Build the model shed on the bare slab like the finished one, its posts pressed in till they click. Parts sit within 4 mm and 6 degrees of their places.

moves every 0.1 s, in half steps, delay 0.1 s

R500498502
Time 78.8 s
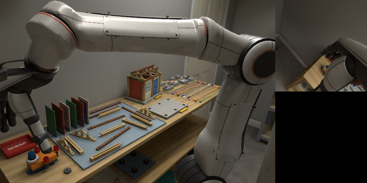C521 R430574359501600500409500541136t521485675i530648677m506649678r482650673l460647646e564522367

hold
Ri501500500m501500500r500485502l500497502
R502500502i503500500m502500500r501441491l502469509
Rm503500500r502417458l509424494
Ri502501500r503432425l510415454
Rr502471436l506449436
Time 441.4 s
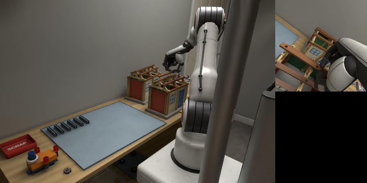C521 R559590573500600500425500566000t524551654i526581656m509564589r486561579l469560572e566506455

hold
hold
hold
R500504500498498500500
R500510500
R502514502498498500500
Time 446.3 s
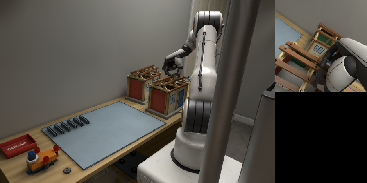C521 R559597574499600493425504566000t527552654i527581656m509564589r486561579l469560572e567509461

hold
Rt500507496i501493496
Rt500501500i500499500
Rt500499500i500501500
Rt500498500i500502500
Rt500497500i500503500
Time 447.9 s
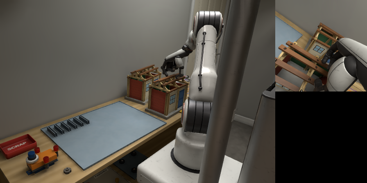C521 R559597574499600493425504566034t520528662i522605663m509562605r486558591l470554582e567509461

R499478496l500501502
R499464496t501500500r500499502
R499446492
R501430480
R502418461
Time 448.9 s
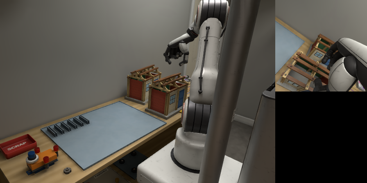C521 R560570553499600494425503566034t521528662i522605663m509562605r486557594l470555584e563498439

R503492453
R501498471
R500500486
R499500494
R499498496
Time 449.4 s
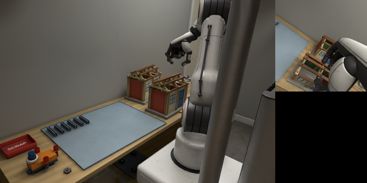C521 R560569546499600493425504566034t521528662i522605663m509562605r486557594l470555584e562496433

hold
hold
hold
hold
hold
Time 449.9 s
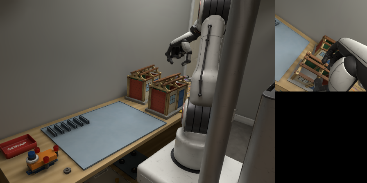C521 R560569546499600493425504566034t521528662i522605663m509562605r486557594l470555584e562496433

hold
hold
hold
hold
hold
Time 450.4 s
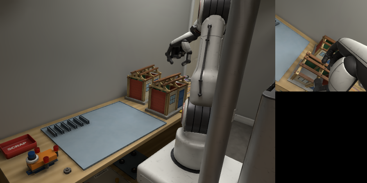C521 R560569546499600493425504566034t521528662i522605663m509562605r486557594l470555584e562496433

done
